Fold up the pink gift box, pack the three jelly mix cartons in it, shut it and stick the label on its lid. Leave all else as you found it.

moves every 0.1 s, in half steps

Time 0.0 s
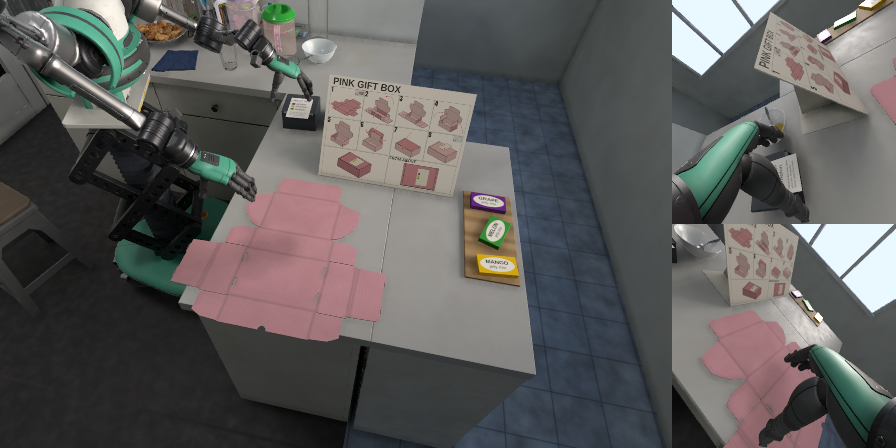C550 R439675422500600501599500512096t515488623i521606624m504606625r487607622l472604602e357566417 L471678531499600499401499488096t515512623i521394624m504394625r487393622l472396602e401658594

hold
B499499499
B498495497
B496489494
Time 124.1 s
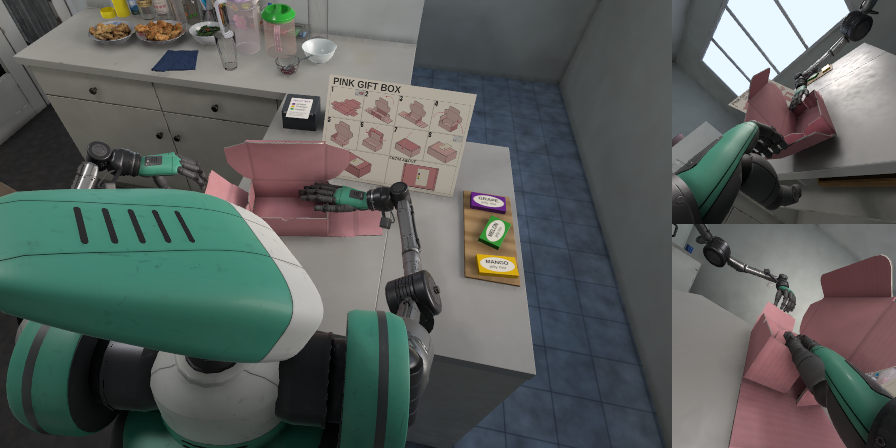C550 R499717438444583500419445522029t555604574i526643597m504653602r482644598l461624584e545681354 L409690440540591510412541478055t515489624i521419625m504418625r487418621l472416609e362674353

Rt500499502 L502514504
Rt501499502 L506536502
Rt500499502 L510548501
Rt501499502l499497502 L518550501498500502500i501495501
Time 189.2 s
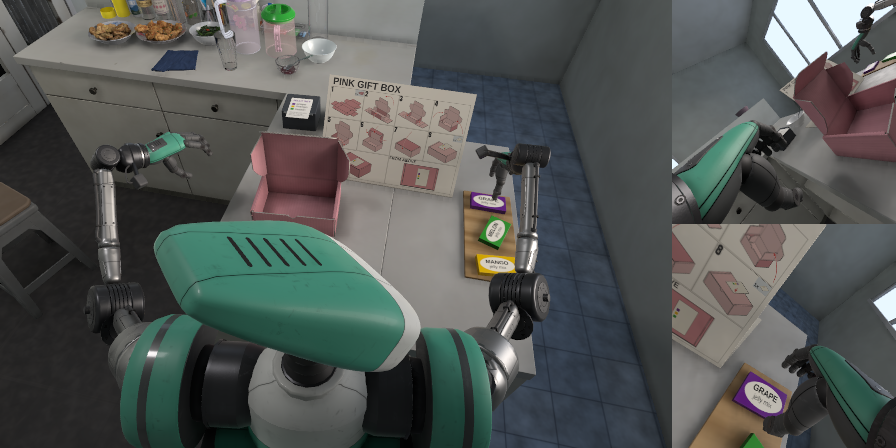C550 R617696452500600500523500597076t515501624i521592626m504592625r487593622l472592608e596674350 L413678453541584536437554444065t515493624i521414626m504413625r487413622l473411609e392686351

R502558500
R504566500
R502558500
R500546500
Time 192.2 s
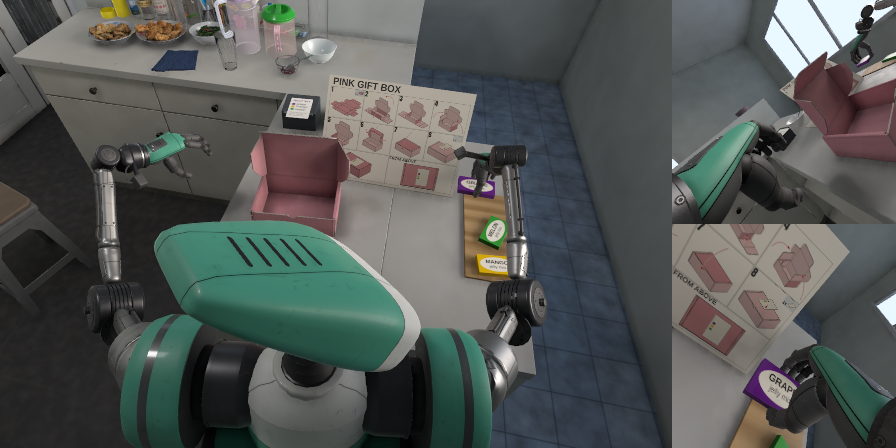C550 R601694451500600500522500598052t516512624i521580625m504580625r488580621l473576610e596679349 L414678453541584536437554444065t515493624i521414626m504413625r487413622l473411609e392687352

R401482487
R399494485498498502500
R397498486498498502500
R397500486498496500500
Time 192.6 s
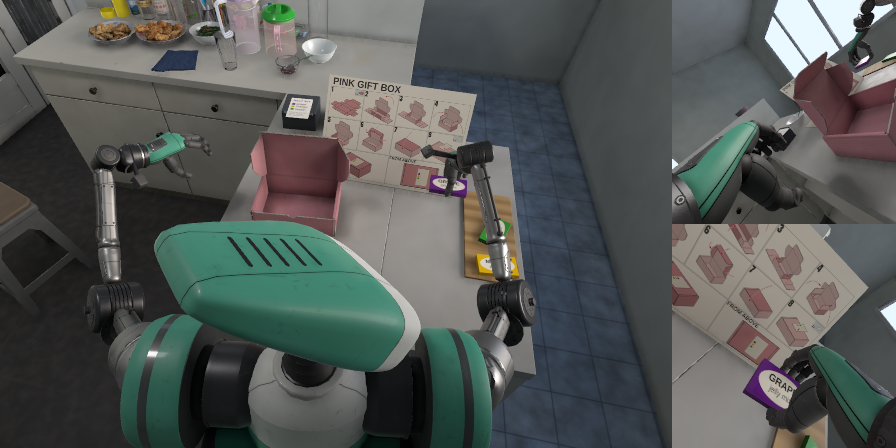C550 R580692448500600500520500598052t516512624i521580625m504580625r488580621l473576610e592683351 L414678453541584536437554444065t515493624i521414626m504413625r487413622l473411609e392687352

R397500486
R397500486500498500500e473508516
R397498486500498502500
R397498486500496502500
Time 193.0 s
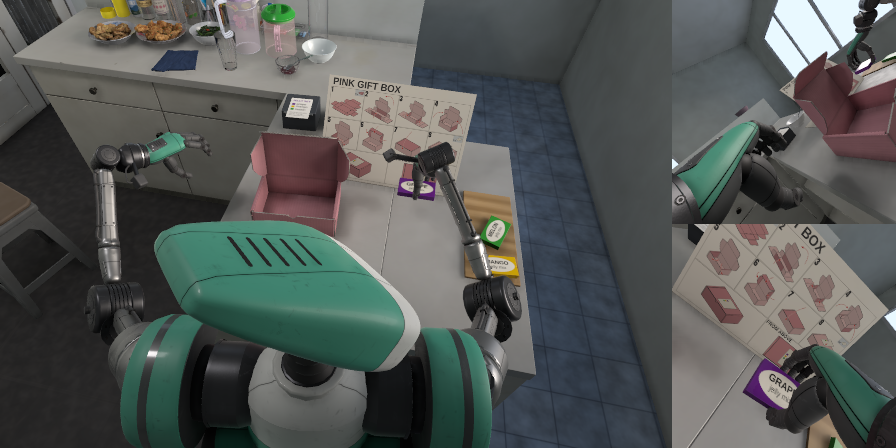C550 R557692445500600500518500598052t516512624i521580625m504580625r488580621l473576610e586685354 L414678453541584536437554444065t515493624i521414626m504413625r487413622l473411609e392687352

R397498486
R397498486498498500500t499522497i499488499m501493499r500497500
R397498486498496500500
R397498486
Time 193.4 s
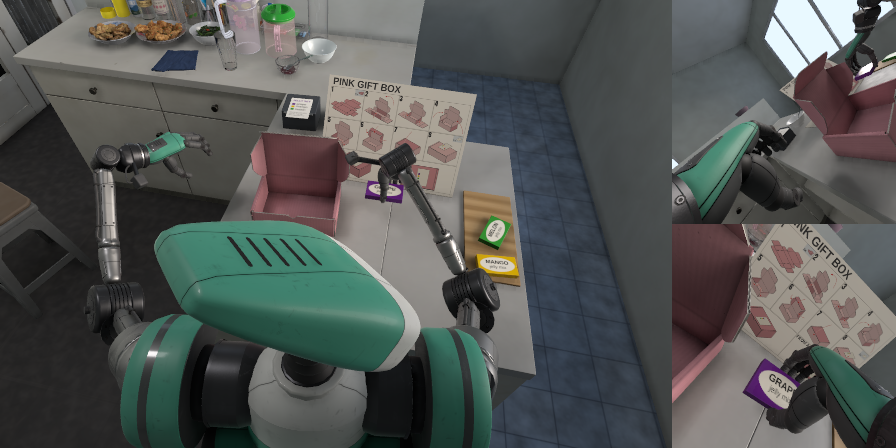C550 R535692442500600500516500599053t515512624i521580625m504580625r487580622l473576610e576686359 L413678453541584536437554444065t515493624i521414626m504413625r487413622l473411609e392687352

R397500486500498500500
R397498486500498500500
R397498486500496500500e453480522
R397498484e468462522
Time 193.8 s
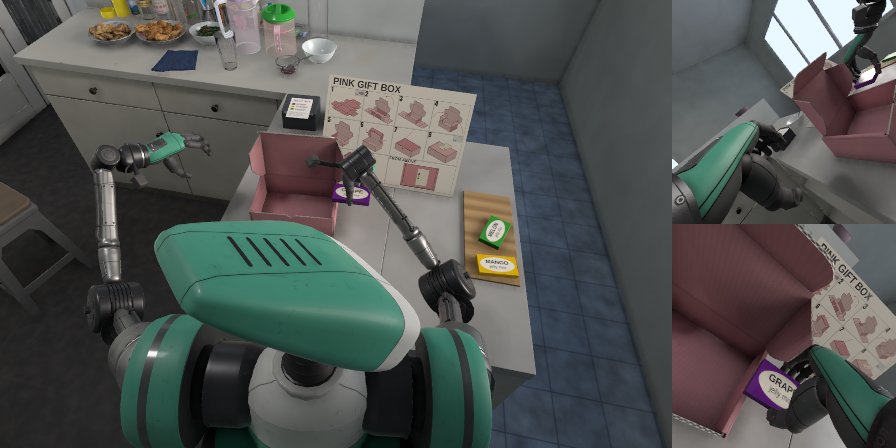C550 R512692439500600500514500599053t515512624i521580625m504580625r487580622l473576610e564685363 L413678453541584536437554444065t515493624i521414626m504413625r487413622l473411609e392687352

R398498483500498502500e470450524
R397498486500498502500e464446525
R399498487e451452520
R403500489500498500500e437468513
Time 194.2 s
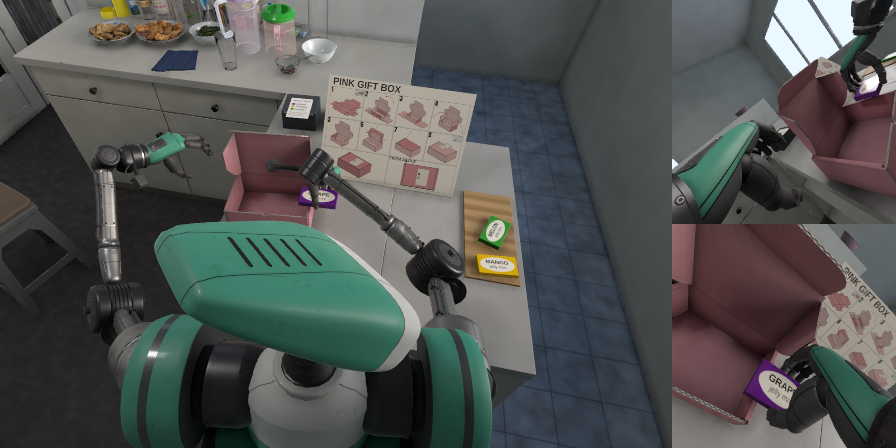C550 R490692436500600500513500599053t515512624i521580625m504580625r487580622l473576610e555674368 L414678453541584536437554444065t515493624i521414626m504413625r487413622l473411609e392687352

R412500499500496500500
R444514530e448476504
R478522558e470464504
R499518546e488474505
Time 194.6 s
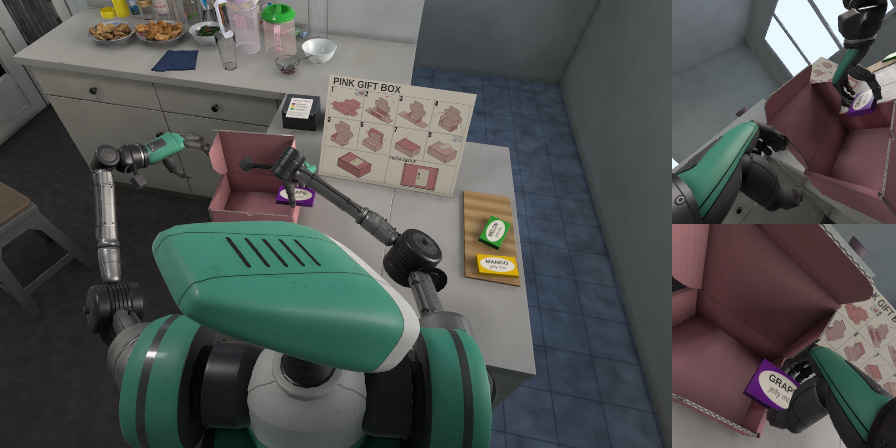C550 R477695441501600499511501599053t515512624i521580625m504580625r487580622l473576610e543667370 L413678453541584536437554444064t515493624i521414626m504413625r487413622l473411609e392686351

Re500492502
Li501499500
hold
hold
